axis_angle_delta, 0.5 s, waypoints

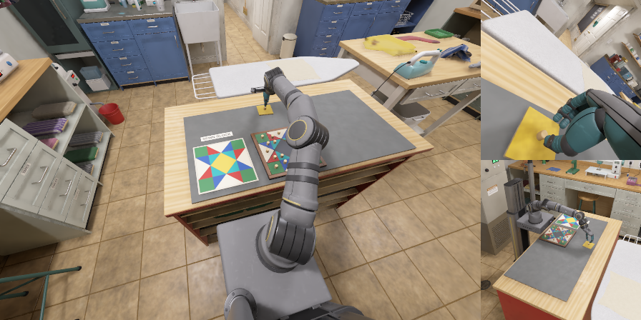R 686 -167 63, 3 -1 -100, 93 -37 3, 22, tips 13 22 105, 18 57 105, 3 57 105. Base. Head -14 54. Camera 11 140 574, 56 -14 -81, -25 -97 0

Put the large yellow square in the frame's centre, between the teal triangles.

position: 0.2 0.0 -2.2; gripper: 2.1; thumb: 0.0 0.1 0.0; index: 0.0 -0.1 0.0; middle: 0.1 -0.1 0.0
base: 0.0 -0.1 0.0
